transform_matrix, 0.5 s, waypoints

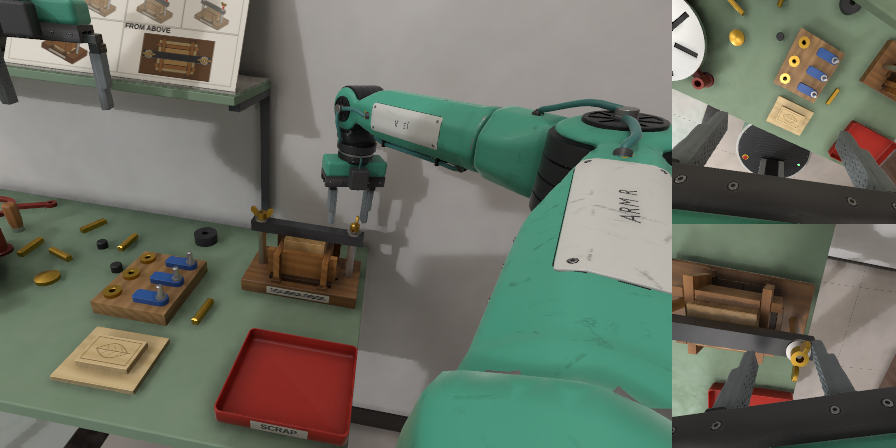R 704 -395 174, 0 0 -100, 4 -100 0, 55. L 683 46 374, 0 0 -100, 0 -100 0, 110. Camera 119 -240 503, 84 -19 -50, -17 -98 10
right matrix: 0.999 0.042 -0.002 0.704 0.042 -0.999 -0.001 -0.395 -0.002 0.001 -1.000 0.174; gripper: 0.055
left matrix: 1.000 0.001 -0.002 0.683 0.001 -1.000 0.002 0.046 -0.002 -0.002 -1.000 0.374; gripper: 0.110

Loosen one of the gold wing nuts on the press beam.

right matrix: 0.999 0.042 -0.002 0.693 0.042 -0.999 -0.002 -0.410 -0.002 0.002 -1.000 0.163; gripper: 0.040
left matrix: 1.000 0.001 -0.003 0.683 0.001 -1.000 0.002 0.046 -0.003 -0.002 -1.000 0.374
